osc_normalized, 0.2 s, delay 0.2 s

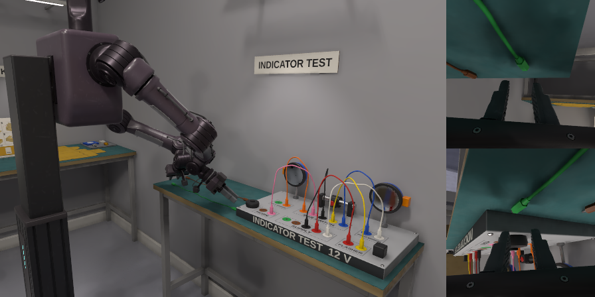R 542 -210 854, 45 -65 -62, 82 57 0, 27. L 533 214 846, 27 74 -61, -94 34 0, 29. Base. Camera -315 -1061 1316, 67 72 -21, 73 -68 1

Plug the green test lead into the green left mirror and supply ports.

[0.000, 0.000, 0.000, 0.000, 0.000, 0.000, 0.52, 0.000, 0.003, -0.076, 0.000, 0.000, 0.000, 0.48, 0.000, 0.000, 0.000]
